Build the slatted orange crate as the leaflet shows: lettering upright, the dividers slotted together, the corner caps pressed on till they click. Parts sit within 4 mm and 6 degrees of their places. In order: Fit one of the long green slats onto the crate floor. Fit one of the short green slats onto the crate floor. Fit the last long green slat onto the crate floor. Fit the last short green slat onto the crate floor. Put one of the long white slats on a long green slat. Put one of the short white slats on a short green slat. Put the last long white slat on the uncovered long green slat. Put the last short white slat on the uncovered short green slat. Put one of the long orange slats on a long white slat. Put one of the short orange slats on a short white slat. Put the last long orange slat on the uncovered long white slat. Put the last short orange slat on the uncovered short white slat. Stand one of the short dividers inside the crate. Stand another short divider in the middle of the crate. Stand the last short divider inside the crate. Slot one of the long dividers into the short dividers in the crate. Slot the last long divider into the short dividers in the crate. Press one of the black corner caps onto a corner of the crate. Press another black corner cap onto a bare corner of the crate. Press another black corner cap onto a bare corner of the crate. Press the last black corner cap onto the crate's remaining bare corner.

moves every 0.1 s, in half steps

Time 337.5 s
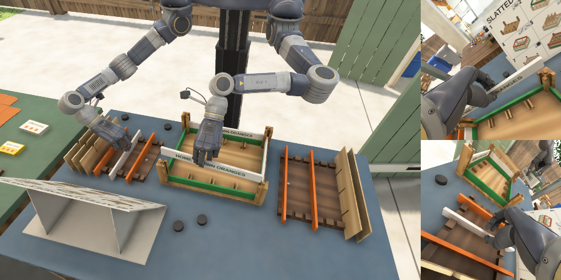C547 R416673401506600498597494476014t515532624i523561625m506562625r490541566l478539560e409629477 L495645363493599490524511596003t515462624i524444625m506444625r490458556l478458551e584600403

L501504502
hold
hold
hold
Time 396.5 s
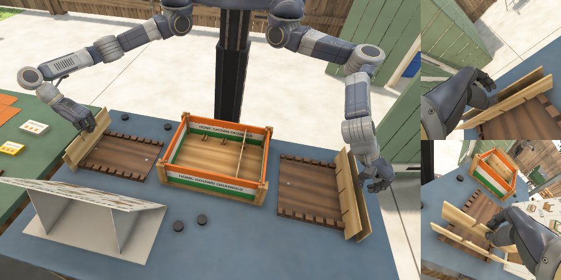C547 R385656409500600500597500476000t515540624i524554625m507554625r490540558l479540552e400607475 L626659349500600500403500525013t515467624i523440625m506439625r490460566l479461559e628595429

R550414492r499501499l500501499e493482508
R561418488e496486502
R573428488499500498500e497490504
R583440490m498491496r500501499l500501499
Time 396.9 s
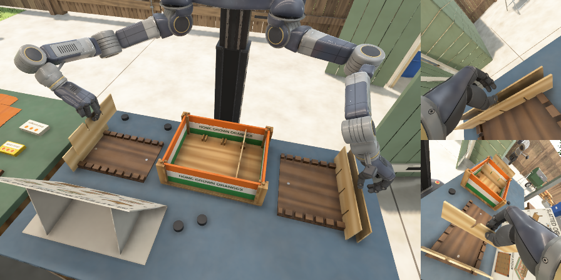C547 R399636405500600500597500476000t515540624i524554625m507554625r490541557l478541551e398604477 L627659349500600500403500525013t515467624i523440625m506439625r490460566l479461559e628595429

R593462491
R600484492499500498500
R603496493e509526495
R604498492e509518491
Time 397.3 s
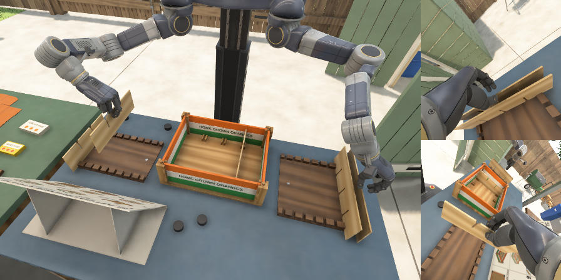C547 R421631403500600499597499476000t515540624i524554625m505554625r490542556l478542551e400608476 L627659349500600500403500525013t515467624i523440625m506439625r490460566l479461559e628595429

R605498494499500498500e511518487
R605498494496500497500e514516479
R603498493e515512474
R603498493e517508468
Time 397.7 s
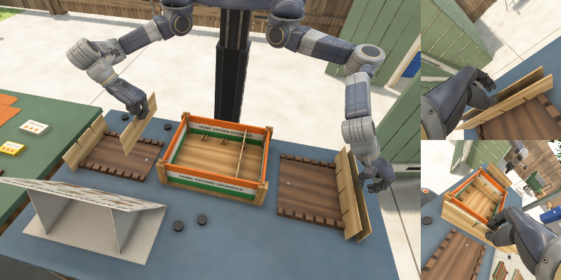C547 R444631400501600498597498476000t515540624i524554625m505554625r490542556l478542551e402611472 L627659349500600500403500525013t515467624i523440625m506439625r490460566l479461559e628595429

R603498493499500498500
R604500495
R604498495
R603498493496500497500e528498455
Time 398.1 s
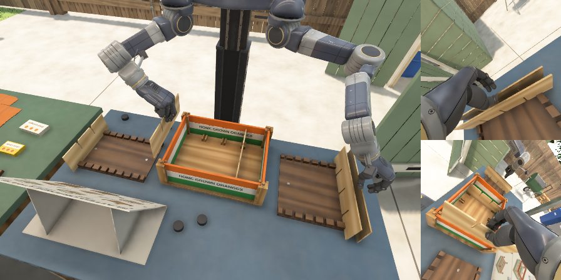C547 R464631399501600498597498476000t515540624i524554625m505554625r490542556l478542551e407613463 L627659349500600500403500525013t515467624i523440625m506439625r490460566l479461559e628595429

R603498493e528492455
R601498494e536490449
R604498495e541494449
R603498493497500499500e545492449
